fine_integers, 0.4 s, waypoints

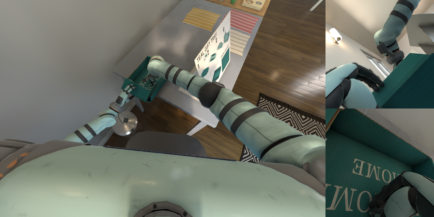R 505 116 811, -21 -12 -97, 83 50 -24, 0, tips 10 29 103, 18 35 103, 4 38 103. L 401 210 865, 77 -38 -51, -45 23 -86, 45, tips 13 -9 105, 17 -65 105, 4 -66 105. Base. Head 6 63. Camera 89 8 1400, 39 4 -92, 10 -100 -1
50485,11612,81131,-14733,-26165,3156,0,1014,2884,10323,1756,3526,10260,363,3783,10292,40103,21041,86481,-12387,19951,-11355,4455,1273,-853,10461,1720,-6503,10516,355,-6633,10452,0,0,0,992,10996

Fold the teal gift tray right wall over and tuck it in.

50351,11492,80548,-14726,-26156,3187,0,1131,3127,10235,1880,4025,10470,305,4060,10410,41036,20465,86636,-13361,21232,-9879,4488,1273,-1153,10461,1820,-6815,10516,355,-6835,10552,0,1,1,991,10992
